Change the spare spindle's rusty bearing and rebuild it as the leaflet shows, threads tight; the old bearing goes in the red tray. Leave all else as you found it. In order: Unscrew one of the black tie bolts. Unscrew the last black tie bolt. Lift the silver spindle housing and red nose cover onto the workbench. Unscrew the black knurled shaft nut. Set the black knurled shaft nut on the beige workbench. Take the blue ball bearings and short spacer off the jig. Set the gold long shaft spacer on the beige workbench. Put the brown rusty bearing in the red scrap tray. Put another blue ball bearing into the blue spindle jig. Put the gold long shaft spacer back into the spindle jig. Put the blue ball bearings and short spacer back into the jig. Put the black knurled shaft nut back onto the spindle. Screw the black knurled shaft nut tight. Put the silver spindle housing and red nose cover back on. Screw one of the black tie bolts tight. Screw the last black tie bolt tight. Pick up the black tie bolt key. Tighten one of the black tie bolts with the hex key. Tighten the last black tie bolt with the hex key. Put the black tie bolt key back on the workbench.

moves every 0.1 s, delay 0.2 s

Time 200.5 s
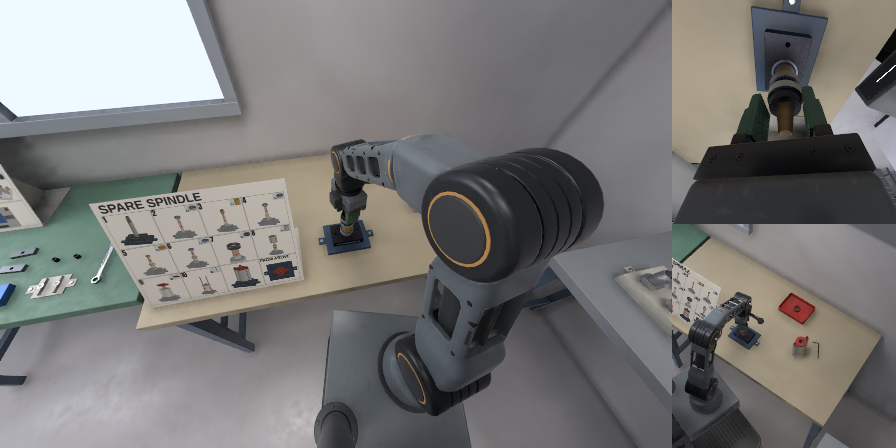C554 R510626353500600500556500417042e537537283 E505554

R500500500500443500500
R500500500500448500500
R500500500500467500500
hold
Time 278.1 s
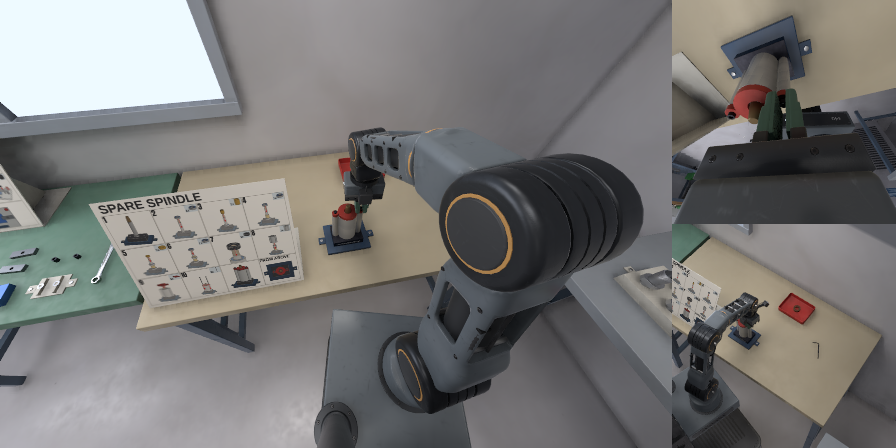C554 R519620354500600500600500506009e540536280 E505554

hold
R500500500500524500500
R499500500500547500500
R500500500500555500500
R500500500500555500500
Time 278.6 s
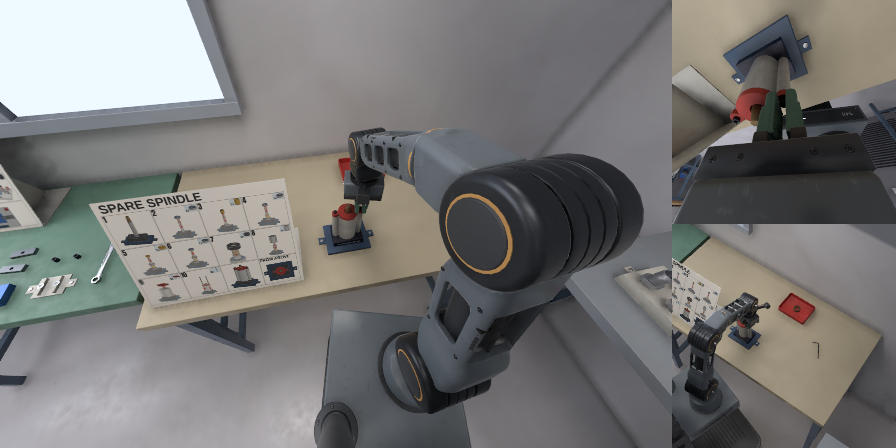C554 R519620354500600500598500482009e540536280 E505554

R500500500500556499500
R500500500500556499500
R500500500500556499500
R500500500500557500500
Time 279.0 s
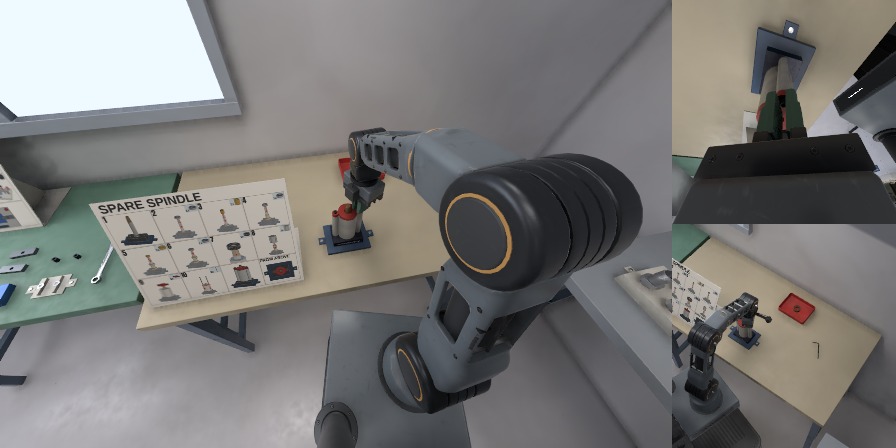C554 R519620354500600499554499416009e540536280 E505554

R500500500500557500500
R500500500500556499500
R500500500500556499500
R500500500500556500500
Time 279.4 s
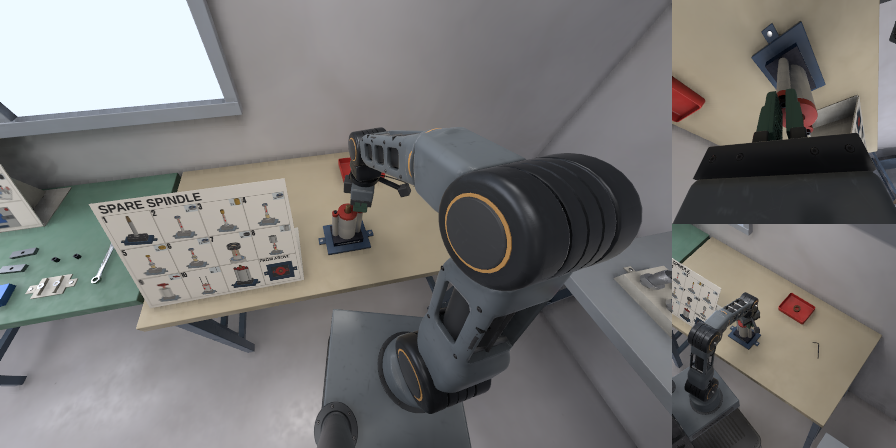C554 R519620354500600499472499404009e540536280 E505554

R500500499501556500500
R500500499501556499500
R500500499500556499500
R500500499500556500500
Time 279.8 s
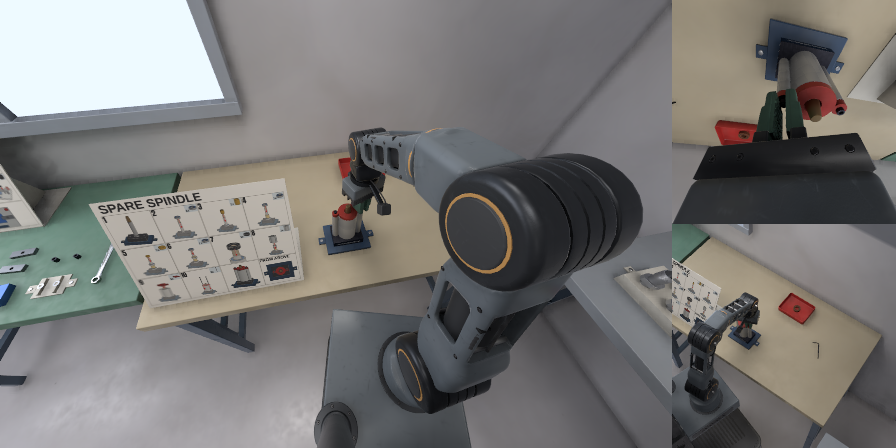C554 R519620354500600500410500455009e540536280 E505554

R500500499500557500500
R500500499500557500500
R499500499500556500500
R499500499500556500500
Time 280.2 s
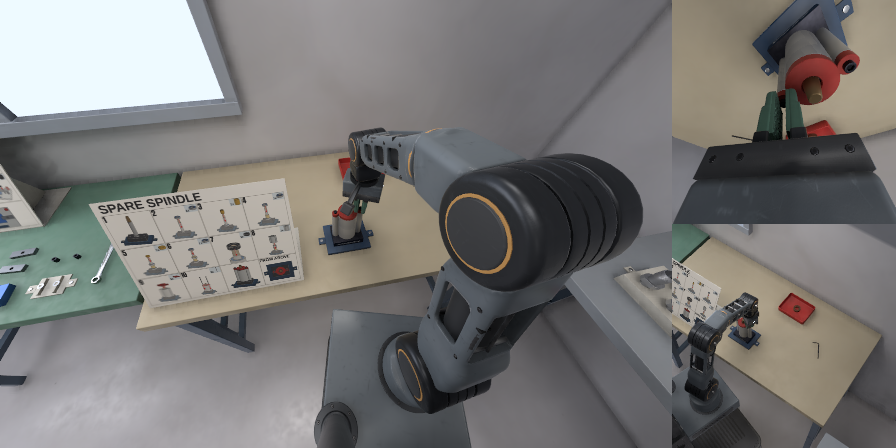C554 R519620354500600500407500537009e540536280 E505554

R499500499500556500500
R499500499500556500500
R499500500500556500500
R499500500500556500500
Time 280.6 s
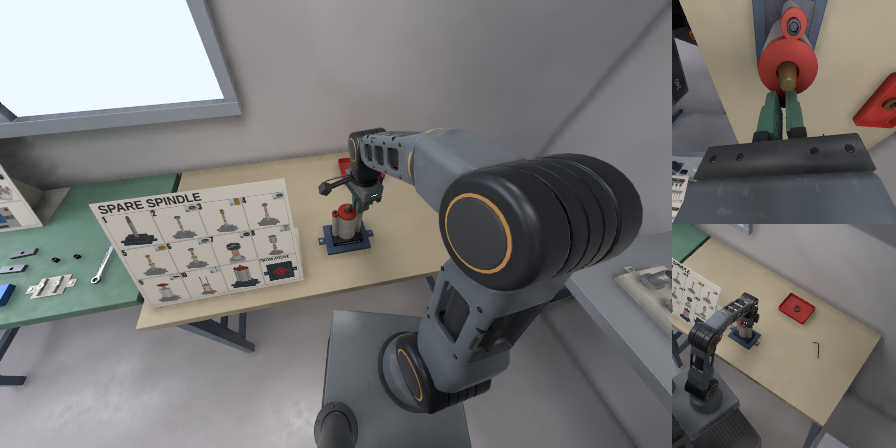C554 R519620354500600500465500594009e540536280 E505554

R499500500500556500500
R499500500500556499510
R499500500500556499506
R499500500501548500500
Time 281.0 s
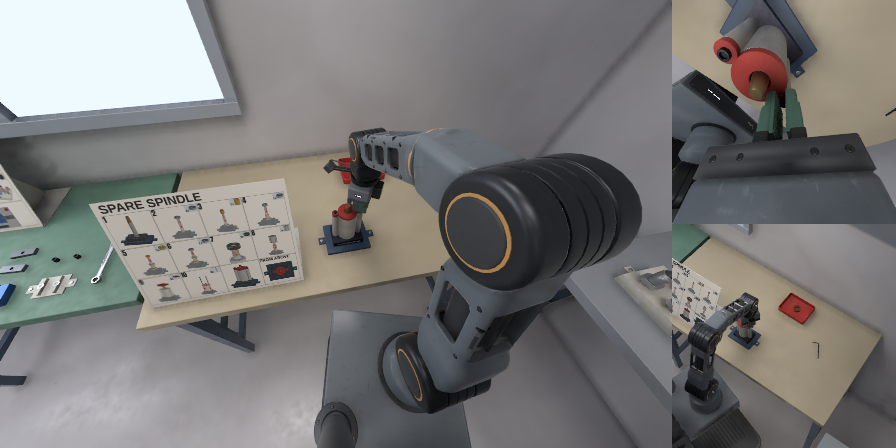C554 R519620354500600499546501589009e540536280 E505554

R499500500501510500500
R500500500500468500500
R500500500499448501500
R500500500499444501500
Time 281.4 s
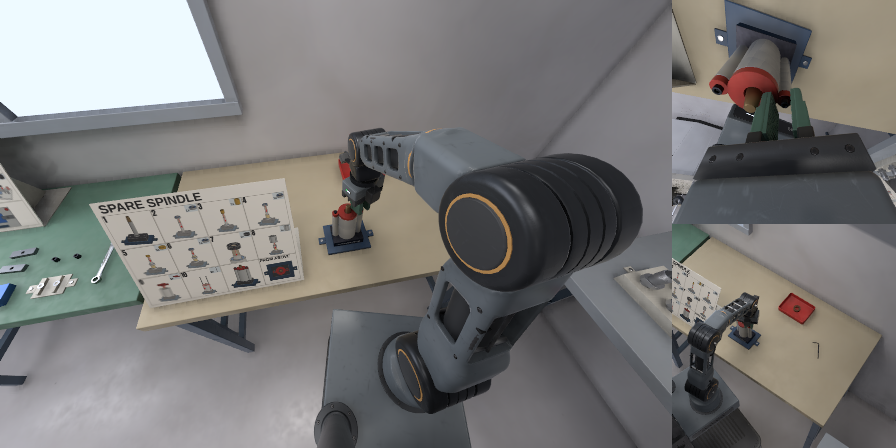C554 R519620354501600500575500566016e540536280 E505554

R500500500500444500500
R500500500500444500500
R500500500500443501500
R501500500500444501500
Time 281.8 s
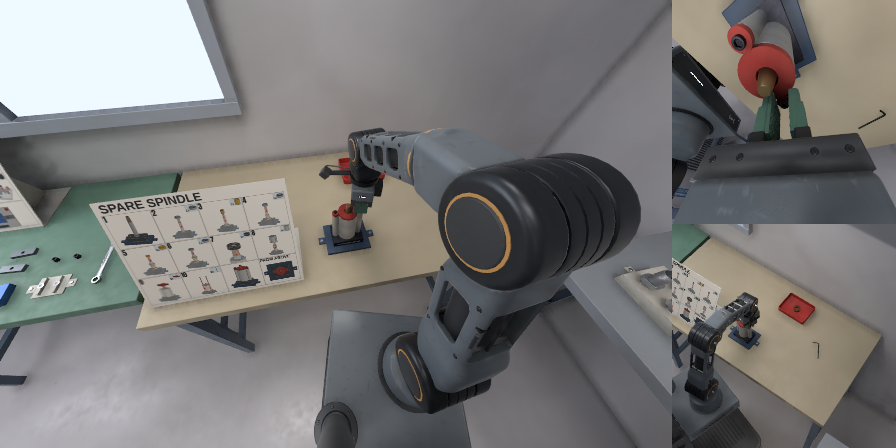C554 R519620354501600499502501600015e540536280 E505554

R501500500500444500500
R500500500500444500500
R499500500499443500500
R500500500499444500500
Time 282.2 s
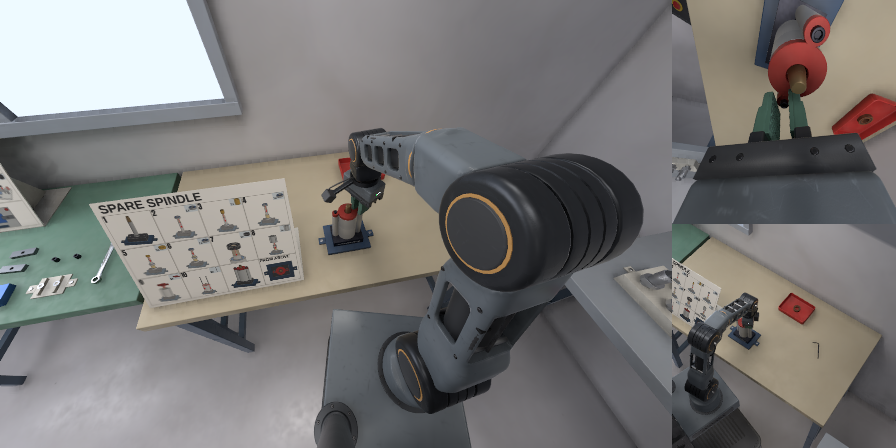C554 R519620354500600500427500569015e540536280 E505554

R500500500500445501500
R500500500500444501500
R500500500500443500500
R500500500500444500500
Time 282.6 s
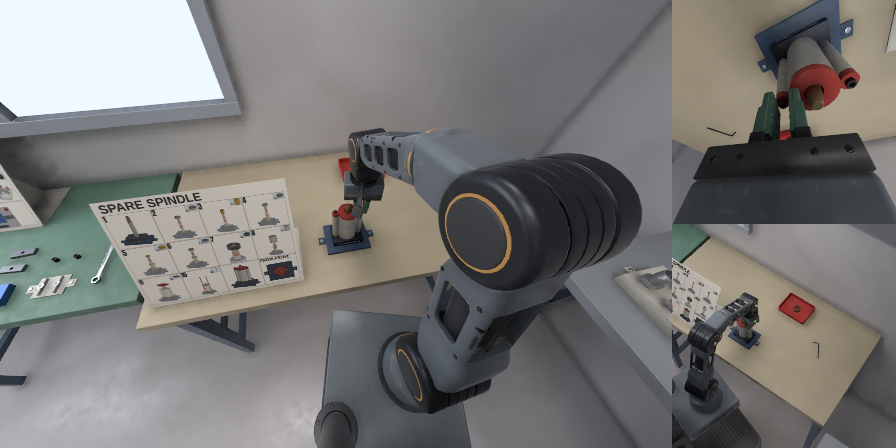C554 R519620354500600500400500492015e540536280 E505554

R500500500500443500500
R501499500500444500500
R500500500499444500500
R500500500499445500500
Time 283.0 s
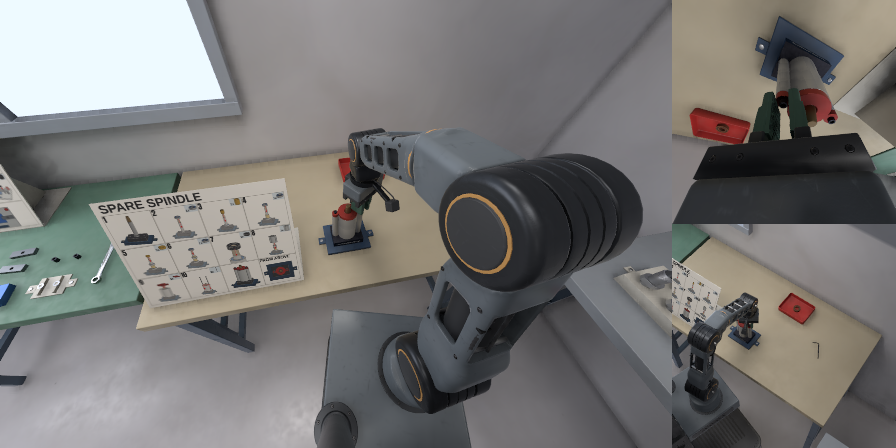C554 R519620354500600500440500420015e540536280 E505554

R500500500500444501500
R500500500500443501500
R500500500500444500500
R500500500500444500500
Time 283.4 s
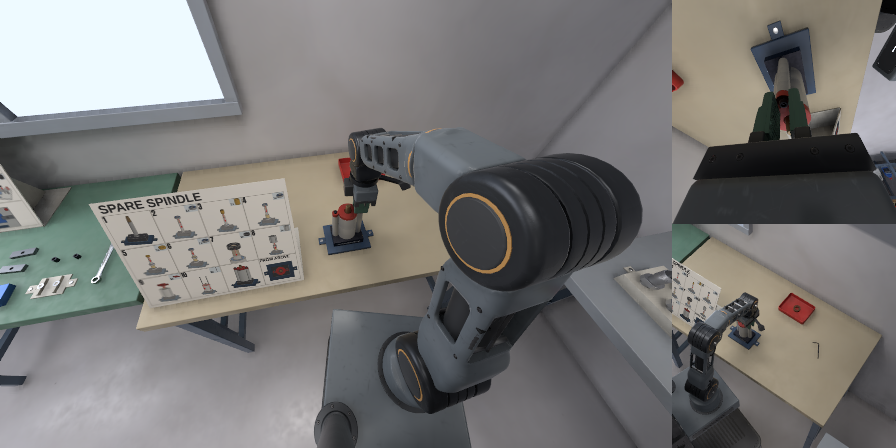C554 R519620354500600500518500402015e540536280 E505554

R500500500500444500500
R501500500500444501485
R500500500500444501500
R500499500500447500500
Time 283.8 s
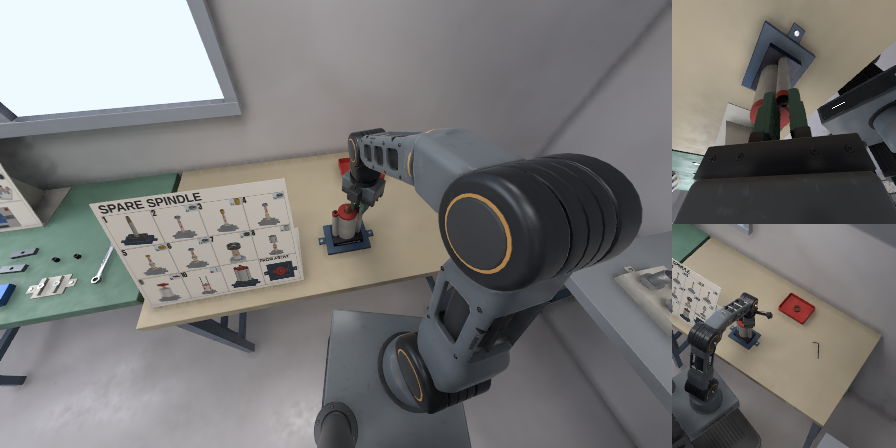C554 R519620354500600500585499447015e540536280 E505554

R500500500500466500500
R500500500
hold
R500500500500500500500
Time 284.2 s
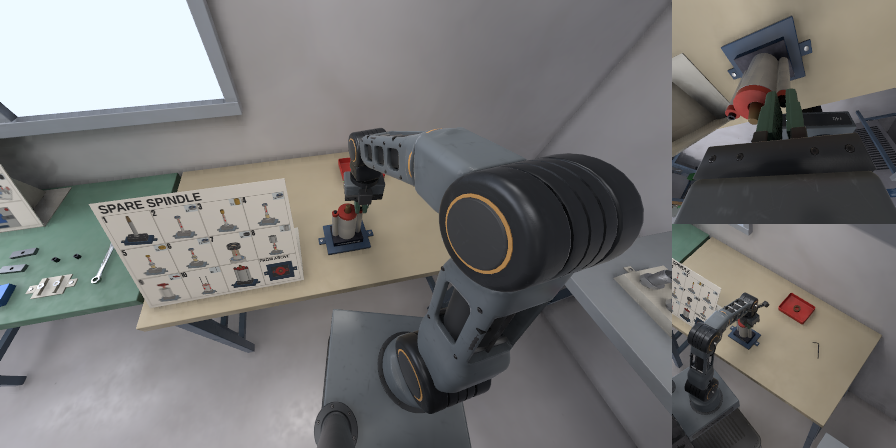C554 R519620354500600500600500504009e540536280 E505554

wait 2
R500500500500523500500
R500500500500547500500
R500500500500556500500
R500500500500555499500
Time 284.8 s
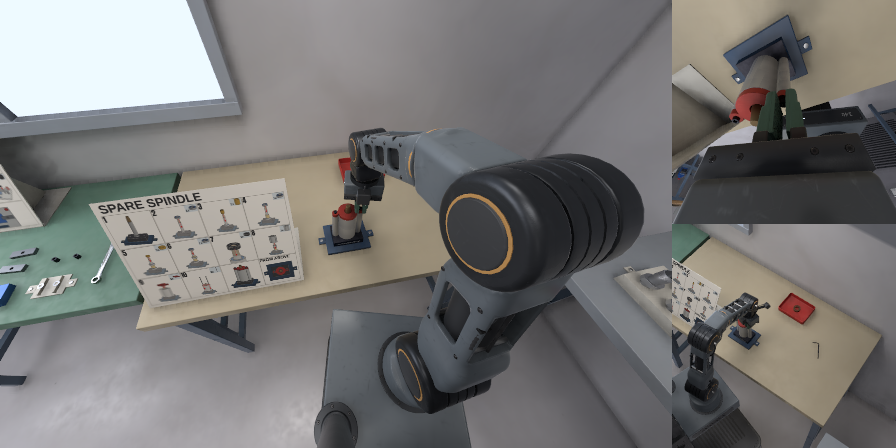C554 R519620354500600500598500482009e540536280 E505554

R500500500500556499500
R500500500500556500500
R500500500500556500500
R500500500500555500500
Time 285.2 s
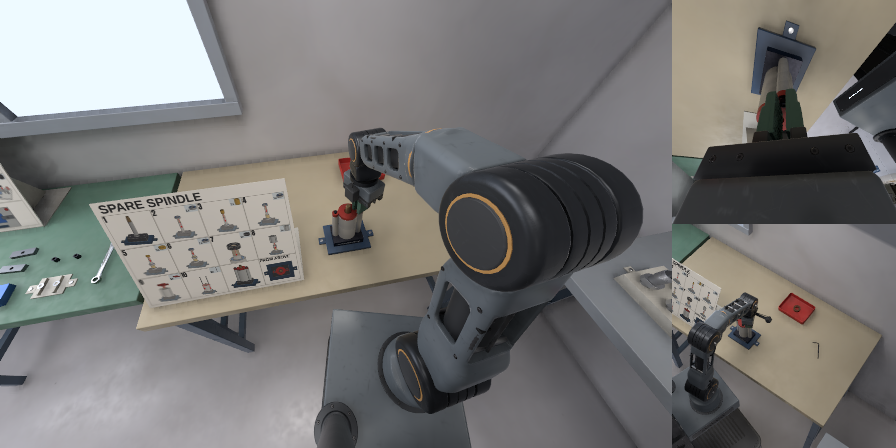C554 R519620354500600500553500415009e540536280 E505554

R500500500500556499500
R500500500500556499500
R500500500500556500500
R500500499500557500500
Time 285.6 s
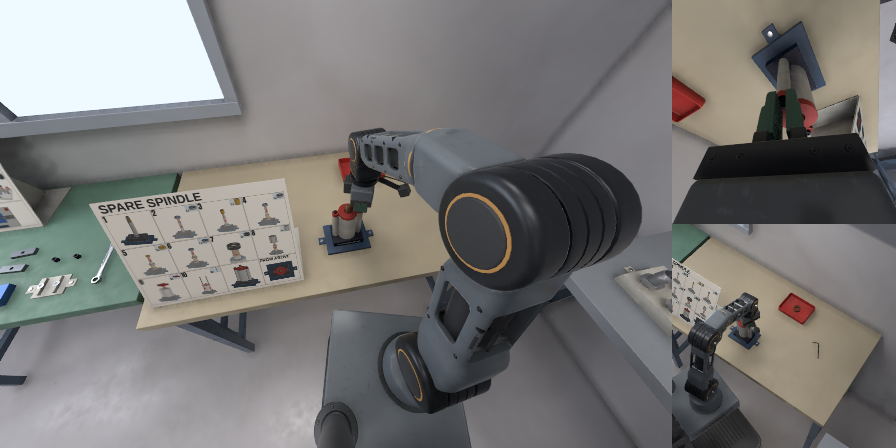C554 R519620354500600500473500404009e540536280 E505554

R500500499500556500500
R500500499500556499500
R500500499500556499500
R500500499500556500500
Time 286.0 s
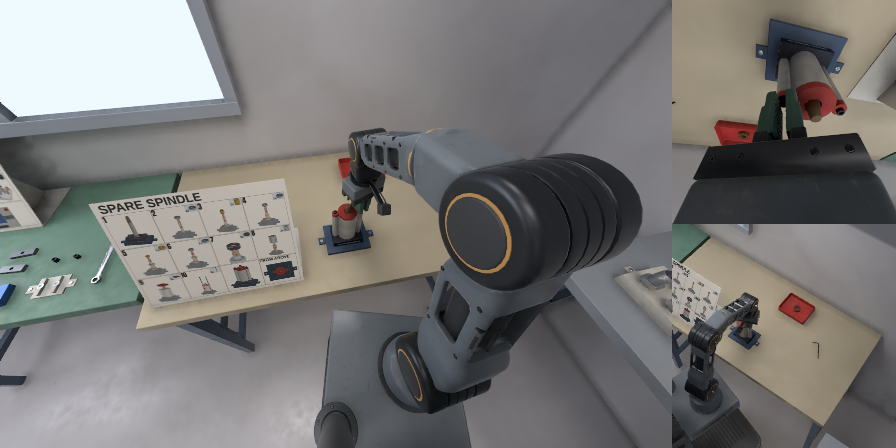C554 R519620354500600500410500455009e540536280 E505554

R500500499500557500500
R500500500500498500500
hold
hold
